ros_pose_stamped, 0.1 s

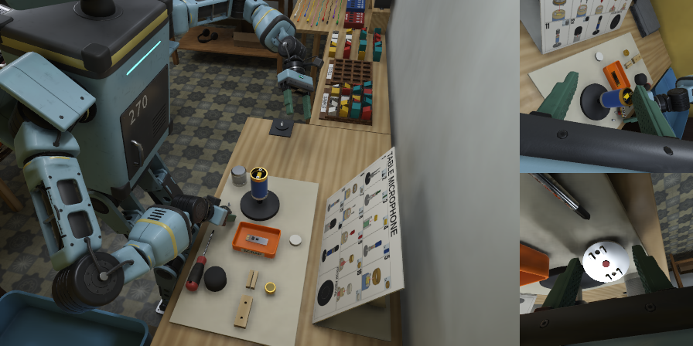R 293 -67 32, 18 59 -79, -96 27 -2, 61. L 478 174 278, 27 -79 -55, -64 -57 52, 66. Base. Camera 582 -687 889, -18 68 -71, 97 24 -2
right_pose: {position: {x: 0.2933, y: -0.0671, z: 0.0320}, orientation: {x: -0.576, y: 0.750, z: 0.188, w: 0.266}}
right_gripper: {position: 0.0613}
left_pose: {position: {x: 0.4776, y: 0.1744, z: 0.2776}, orientation: {x: 0.843, y: -0.252, z: 0.274, w: 0.388}}
left_gripper: {position: 0.0664}
base: {forward: 0.0000, left: 0.0000, turn_left: 0.000}

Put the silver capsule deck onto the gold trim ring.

right_pose: {position: {x: 0.2931, y: -0.0672, z: 0.0321}, orientation: {x: -0.576, y: 0.750, z: 0.189, w: 0.266}}
right_gripper: {position: 0.0408}
left_pose: {position: {x: 0.4776, y: 0.1746, z: 0.2774}, orientation: {x: 0.843, y: -0.252, z: 0.274, w: 0.388}}
base: {forward: -0.0001, left: -0.0001, turn_left: 0.000}
